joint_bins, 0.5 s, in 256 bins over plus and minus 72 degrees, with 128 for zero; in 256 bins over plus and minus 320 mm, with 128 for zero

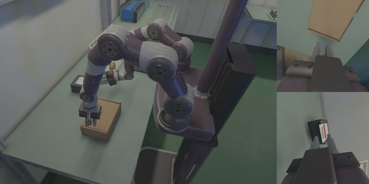R joints 19 65 44 73 -33 -75 -87, 560 -232 874, 93 25 -29, 30 0 95, 30. L joints -2 31 31 99 11 14 -92, 437 163 941, 8 -5 -100, -99 -13 -7, 20. Torso joints 806. Base. Camera 144 673 1679, 10 -73 -68, -98 -20 6

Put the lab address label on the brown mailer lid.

124 141 122 113 132 127 130 81 128 128 128 128 128 128 128 55 128 128 128 128
